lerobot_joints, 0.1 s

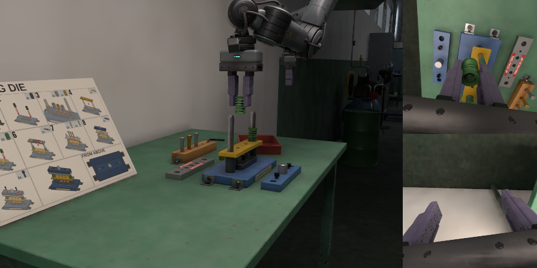R joints 48 73 -84 133 -72 -32 145, 245 -306 1067, 0 0 -100, 0 100 0, 94. L joints 23 13 76 82 -63 -112 -117, 308 649 1065, 0 0 -100, 98 -21 0, 26. Torso joints 677. Base. Camera 139 1605 1160, 27 -95 -18, -96 -27 0
{"right_j1.pos": 48.0, "right_j2.pos": 72.7, "right_j3.pos": -83.9, "right_j4.pos": 133.2, "right_j5.pos": -71.5, "right_j6.pos": -31.7, "right_j7.pos": 144.5, "right_grip.pos": 100, "left_j1.pos": 23.0, "left_j2.pos": 13.3, "left_j3.pos": 76.0, "left_j4.pos": 82.0, "left_j5.pos": -62.6, "left_j6.pos": -111.7, "left_j7.pos": -116.8, "left_grip.pos": 28, "t1.pos": 677.0, "forward.pos": 0.0, "left.pos": 0.0, "turn_left.pos": 0.0}

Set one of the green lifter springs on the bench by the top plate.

{"right_j1.pos": 48.0, "right_j2.pos": 72.7, "right_j3.pos": -83.9, "right_j4.pos": 133.1, "right_j5.pos": -71.5, "right_j6.pos": -31.7, "right_j7.pos": 144.5, "right_grip.pos": 100, "left_j1.pos": 18.8, "left_j2.pos": 17.8, "left_j3.pos": 77.4, "left_j4.pos": 76.5, "left_j5.pos": -63.0, "left_j6.pos": -106.4, "left_j7.pos": -117.7, "left_grip.pos": 0, "t1.pos": 677.0, "forward.pos": 0.1, "left.pos": 0.1, "turn_left.pos": 0.0}
